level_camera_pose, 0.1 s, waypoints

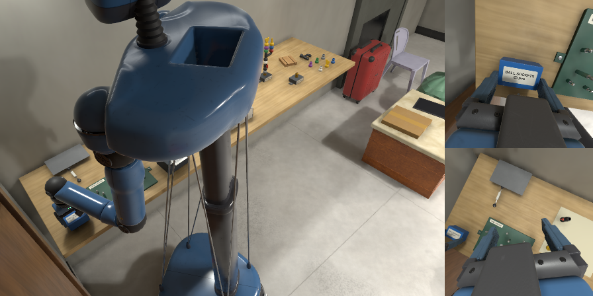R -573 924 1079, -48 86 14, 22 -3 98, 94. L -655 1114 754, -8 99 9, 73 0 68, 85. Base. Camera 2049, -3 70 71, 100 4 0
R357731520452586514522497598094 L336778438492599509573500568085 B500500500

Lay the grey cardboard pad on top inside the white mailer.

R344742525456583534519472594094 L337767438492599509573500569083
